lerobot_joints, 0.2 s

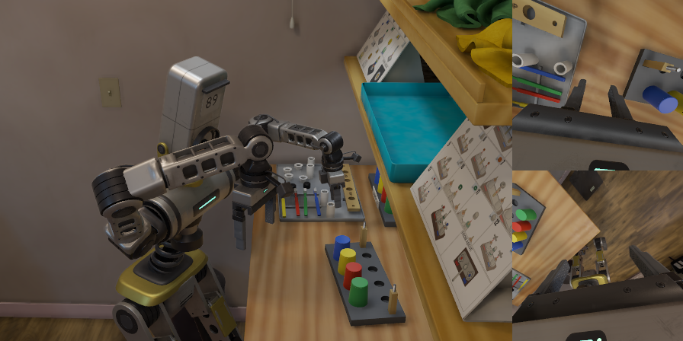R joints 153 33 -119 91 -40 101 -131, 367 -167 1230, 0 0 -100, 0 -100 0, 110. L joints 95 108 -88 123 -93 92 -128, 281 473 964, 11 7 -99, 61 -79 1, 42. Torso joints 388. Base. Camera 936 -1092 1932, -47 76 -46, 85 52 -1
{"right_j1.pos": 153.0, "right_j2.pos": 33.3, "right_j3.pos": -118.6, "right_j4.pos": 91.3, "right_j5.pos": -40.2, "right_j6.pos": 101.3, "right_j7.pos": -130.5, "right_grip.pos": 100, "left_j1.pos": 94.7, "left_j2.pos": 108.0, "left_j3.pos": -87.6, "left_j4.pos": 122.7, "left_j5.pos": -93.1, "left_j6.pos": 91.6, "left_j7.pos": -127.8, "left_grip.pos": 38, "t1.pos": 387.9, "forward.pos": 0.0, "left.pos": 0.0, "turn_left.pos": 0.0}

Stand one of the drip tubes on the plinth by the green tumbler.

{"right_j1.pos": 153.1, "right_j2.pos": 33.3, "right_j3.pos": -118.6, "right_j4.pos": 91.3, "right_j5.pos": -40.2, "right_j6.pos": 101.3, "right_j7.pos": -130.5, "right_grip.pos": 100, "left_j1.pos": 95.2, "left_j2.pos": 111.7, "left_j3.pos": -88.8, "left_j4.pos": 116.5, "left_j5.pos": -91.6, "left_j6.pos": 93.6, "left_j7.pos": -129.0, "left_grip.pos": 38, "t1.pos": 387.8, "forward.pos": 0.0, "left.pos": 0.0, "turn_left.pos": 0.0}
